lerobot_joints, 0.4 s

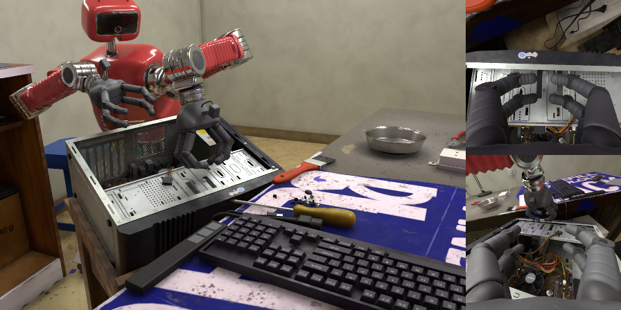R joints 107 -18 -66 67 67 -39 103, 584 411 867, 22 93 -31, 96 -27 -13, 70, tips 18 -43 146, 18 43 147, -18 43 147, -18 -43 147. L joints -18 122 35 70 -80 82 -31, 631 628 765, 10 27 -96, 85 -52 -5, 18, tips 18 17 131, 18 -17 130, -18 -17 131, -18 17 130. Torso joints 99. Camera 1417 1043 1104, -86 -39 -33, -41 91 -2
{"right_j1.pos": 107.5, "right_j2.pos": -18.0, "right_j3.pos": -65.9, "right_j4.pos": 67.2, "right_j5.pos": 67.2, "right_j6.pos": -39.4, "right_j7.pos": 103.2, "right_grip.pos": 56, "right_thumb_x.pos": 18.4, "right_thumb_y.pos": -43.4, "right_thumb_z.pos": 146.4, "right_index_x.pos": 18.4, "right_index_y.pos": 42.8, "right_index_z.pos": 146.7, "right_middle_x.pos": -18.4, "right_middle_y.pos": 42.8, "right_middle_z.pos": 146.7, "right_ring_x.pos": -18.4, "right_ring_y.pos": -42.8, "right_ring_z.pos": 146.7, "left_j1.pos": -17.8, "left_j2.pos": 121.5, "left_j3.pos": 35.5, "left_j4.pos": 69.8, "left_j5.pos": -80.3, "left_j6.pos": 81.8, "left_j7.pos": -31.1, "left_grip.pos": 14, "left_thumb_x.pos": 18.3, "left_thumb_y.pos": 17.1, "left_thumb_z.pos": 130.7, "left_index_x.pos": 18.4, "left_index_y.pos": -16.9, "left_index_z.pos": 130.4, "left_middle_x.pos": -18.4, "left_middle_y.pos": -16.8, "left_middle_z.pos": 130.7, "left_ring_x.pos": -18.4, "left_ring_y.pos": 16.8, "left_ring_z.pos": 130.4, "t1.pos": 99.2}

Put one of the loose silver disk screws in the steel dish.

{"right_j1.pos": 107.5, "right_j2.pos": -18.0, "right_j3.pos": -65.9, "right_j4.pos": 67.2, "right_j5.pos": 67.2, "right_j6.pos": -39.4, "right_j7.pos": 103.2, "right_grip.pos": 56, "right_thumb_x.pos": 18.4, "right_thumb_y.pos": -44.0, "right_thumb_z.pos": 146.9, "right_index_x.pos": 18.4, "right_index_y.pos": 42.9, "right_index_z.pos": 147.0, "right_middle_x.pos": -18.4, "right_middle_y.pos": 42.9, "right_middle_z.pos": 147.0, "right_ring_x.pos": -18.4, "right_ring_y.pos": -42.9, "right_ring_z.pos": 147.0, "left_j1.pos": -18.1, "left_j2.pos": 120.8, "left_j3.pos": 35.0, "left_j4.pos": 71.6, "left_j5.pos": -80.8, "left_j6.pos": 80.6, "left_j7.pos": -29.8, "left_grip.pos": 14, "left_thumb_x.pos": 18.3, "left_thumb_y.pos": 17.0, "left_thumb_z.pos": 130.7, "left_index_x.pos": 18.4, "left_index_y.pos": -16.9, "left_index_z.pos": 129.9, "left_middle_x.pos": -18.4, "left_middle_y.pos": -16.6, "left_middle_z.pos": 130.3, "left_ring_x.pos": -18.4, "left_ring_y.pos": 16.9, "left_ring_z.pos": 129.9, "t1.pos": 99.2}
